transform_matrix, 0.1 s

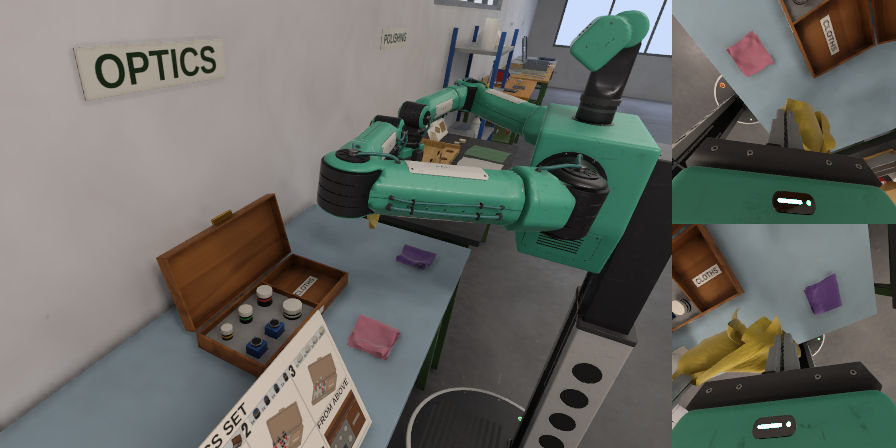R 484 -102 349, 1 1 -100, -26 -97 -1, 2. L 484 95 348, 0 -1 -100, 77 -64 1, 2. Base. Camera 155 1039 829, 38 -79 -48, -88 -46 6
right matrix: 0.965 -0.261 0.010 0.484 -0.261 -0.965 0.012 -0.102 0.007 -0.015 -1.000 0.349; gripper: 0.002
left matrix: 0.642 0.766 -0.004 0.484 0.766 -0.642 -0.015 0.095 -0.014 0.006 -1.000 0.348; gripper: 0.002
base: 0.000 0.000 0.000

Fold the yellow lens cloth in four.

right matrix: 0.966 -0.258 0.008 0.484 -0.258 -0.966 0.003 -0.104 0.006 -0.005 -1.000 0.348; gripper: 0.001
left matrix: 0.641 0.768 -0.005 0.485 0.768 -0.641 -0.005 0.097 -0.007 -0.001 -1.000 0.347
